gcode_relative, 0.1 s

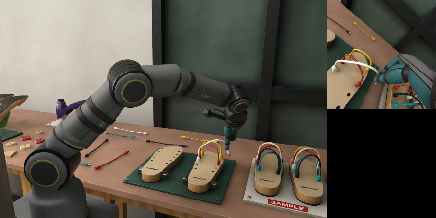R 475 -338 106, 0 14 -99, 100 -6 -1, 0, tips 13 36 106, 13 46 106, 5 37 58. Base. Camera -372 -467 454, 89 38 -26, 39 -92 -1

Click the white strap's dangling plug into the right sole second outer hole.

G91 G1 X1.6 Y5.9 Z-7.4 A4.5 B-0.1 C1.4 S0.2
